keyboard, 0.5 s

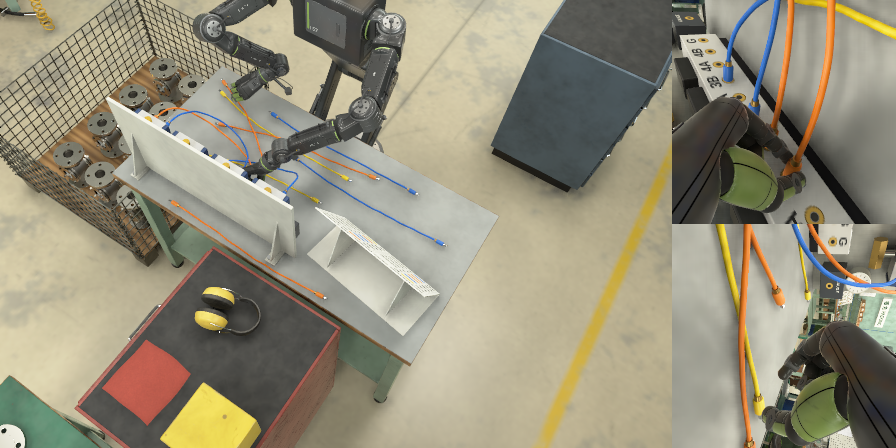R -326 1700 1489, -63 67 40, -54 0 -84, 18, tips 15 24 125, 15 70 126, 6 44 75, -10 40 66, -22 39 59. L -245 1689 1026, -22 72 -66, 80 -25 -54, 3, tips 19 -33 125, 16 -58 126, 6 -45 63, -10 -43 56, -22 -42 51. Base. Camera 2550, 3 88 48, 100 -3 0

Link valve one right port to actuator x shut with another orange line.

R> a38 r12 w2 x1 L> d12 r19 w21 z16 thumb -3 10 0 index -1 -14 -1 middle 0 1 7 ring 0 2 6 little 0 2 5
